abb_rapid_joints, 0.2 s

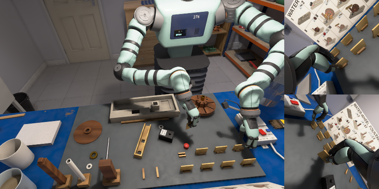R joints 49 36 -46 103 57 -87 67, 529 -87 111, 1 0 -100, 94 34 1, 0, tips 13 34 104, 18 46 105, 3 46 105. L joints 79 37 -89 75 61 -60 94, 619 106 67, 0 0 -100, -100 0 0, 16, tips 13 -25 105, 18 -53 105, 4 -54 105. Torso joints 253. Base. Camera 934 -287 650, -75 1 -66, 7 99 -7
T_ROB_R: MoveAbsJ [49.2,36.0,-45.7,102.7,57.2,-87.5,66.7], vmax, fine, tool0;
T_ROB_R: g_MoveTo 0.0;
T_ROB_R: Set_thumb [12.6,34.0,104.4];
T_ROB_R: Set_index [18.2,46.0,105.0];
T_ROB_R: Set_middle [2.9,46.2,105.2];
T_ROB_L: MoveAbsJ [79.4,36.5,-89.3,75.4,61.4,-60.4,93.9], vmax, fine, tool0;
T_ROB_L: g_MoveTo 15.9;
T_ROB_L: Set_thumb [12.7,-25.0,104.6];
T_ROB_L: Set_index [17.7,-53.1,105.4];
T_ROB_L: Set_middle [3.5,-53.7,105.0];
Set_torso [253.5];
Set_base [0.0,0.0,0.0];

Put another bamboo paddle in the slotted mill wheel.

T_ROB_R: MoveAbsJ [48.5,36.2,-47.7,111.5,61.0,-90.4,65.4], vmax, fine, tool0;
T_ROB_R: Set_thumb [13.6,44.8,100.1];
T_ROB_R: Set_index [17.5,39.3,102.3];
T_ROB_R: Set_middle [3.3,42.2,103.3];
T_ROB_L: MoveAbsJ [79.4,36.5,-89.3,75.3,61.4,-60.4,93.9], vmax, fine, tool0;
T_ROB_L: g_MoveTo 15.8;
T_ROB_L: Set_thumb [12.8,-25.1,105.1];
T_ROB_L: Set_index [17.7,-53.3,105.4];
T_ROB_L: Set_middle [3.6,-54.3,105.3];
Set_base [0.0,0.1,0.0];
